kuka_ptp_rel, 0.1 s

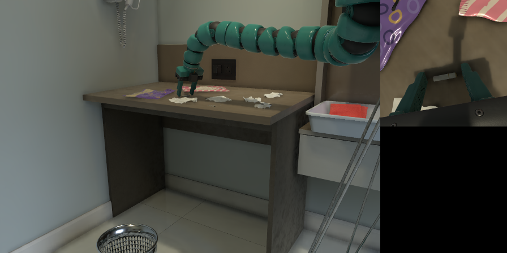R joints 56 31 -27 2 -7 -26 24, 830 -410 719, 38 -18 -91, -44 -90 0, 54. Torso joints 399. Camera -15 764 943, 56 -79 -25, -82 -57 -2

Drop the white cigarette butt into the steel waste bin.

PTP_REL {A1 -0.06, A2 -0.02, A3 0.06, A4 -0.06, A5 -0.03, A6 0.09, A7 -0.03}
